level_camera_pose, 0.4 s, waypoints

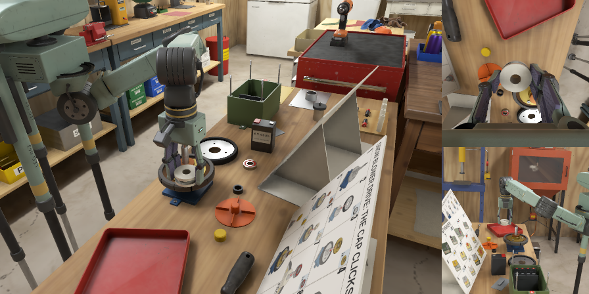R -86 428 584, -1 100 1, -90 -1 44, 54. Base. Camera 570, -1 53 85, 100 2 0
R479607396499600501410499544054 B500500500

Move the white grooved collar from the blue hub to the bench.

R479629390500600500410500545045
